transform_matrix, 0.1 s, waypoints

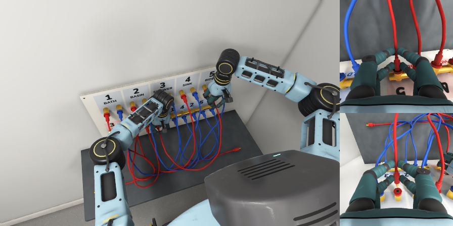R 495 -196 315, 2 0 -100, 3 100 0, 2, tips 19 -10 132, 19 9 132, -19 13 130, -19 -11 131. L 534 46 147, 1 11 -99, 7 99 11, 2, tips 19 8 131, 19 -10 132, -19 -9 130, -19 13 130. Base. Camera 53 144 970, 55 -18 -82, -29 -96 1
right matrix: -0.999 0.031 0.019 0.495 0.031 1.000 0.004 -0.196 -0.019 0.004 -1.000 0.315; gripper: 0.002; thumb: 0.019 -0.010 0.132; index: 0.019 0.009 0.132; middle: -0.019 0.013 0.130; ring: -0.019 -0.011 0.131
left matrix: -0.997 0.074 0.014 0.534 0.075 0.991 0.112 0.046 -0.005 0.113 -0.994 0.147; gripper: 0.002; thumb: 0.019 0.008 0.131; index: 0.019 -0.010 0.132; middle: -0.019 -0.009 0.130; ring: -0.019 0.013 0.130
base: 0.000 0.000 0.000

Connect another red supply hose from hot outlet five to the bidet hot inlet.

right matrix: -0.999 0.030 0.012 0.502 0.030 1.000 0.004 -0.197 -0.012 0.005 -1.000 0.312; gripper: 0.000; thumb: 0.019 0.016 0.117; index: 0.019 -0.027 0.107; middle: -0.019 -0.020 0.110; ring: -0.019 0.022 0.109
left matrix: -0.997 0.070 0.011 0.531 0.071 0.992 0.105 0.046 -0.003 0.106 -0.994 0.146; gripper: 0.000; thumb: 0.019 -0.026 0.106; index: 0.019 0.037 0.089; middle: -0.019 0.033 0.093; ring: -0.019 -0.030 0.095
base: 0.000 0.000 -0.001
